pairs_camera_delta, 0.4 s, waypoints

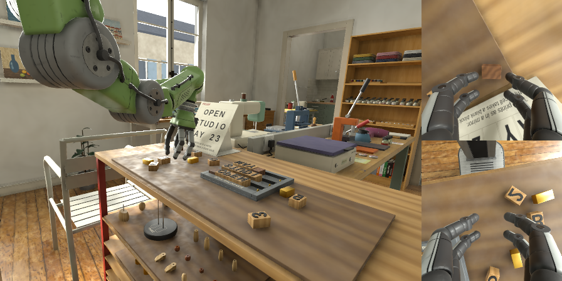R -118 44 805, -22 97 7, -56 -18 80, 42, tips 18 -29 146, 18 29 147, -18 29 146, -18 -30 147. L -129 -2 1115, -3 98 20, -17 -20 96, 46, tips 19 31 147, 18 -31 147, -18 -31 147, -18 31 147. Base. Camera 285, 3 -98 -20

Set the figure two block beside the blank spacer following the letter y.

R: position x=-85 y=+0 z=+11 rotation rx=-2.6 ry=+27.7 rz=+10.0 grip=+1 thumb thumb_x=+0 thumb_y=+1 thumb_z=+0 index index_x=+0 index_y=+0 index_z=+0 middle middle_x=+0 middle_y=+0 middle_z=+0 | L: position x=+1 y=+1 z=-1 rotation rx=+0.2 ry=+0.1 rz=+0.4 grip=-1 thumb thumb_x=+0 thumb_y=+0 thumb_z=+0 index index_x=+0 index_y=+0 index_z=+0 middle middle_x=+0 middle_y=+0 middle_z=+0 ring ring_x=+0 ring_y=+0 ring_z=+0 | base forward=+0 left=+0 turn_left=+0.0
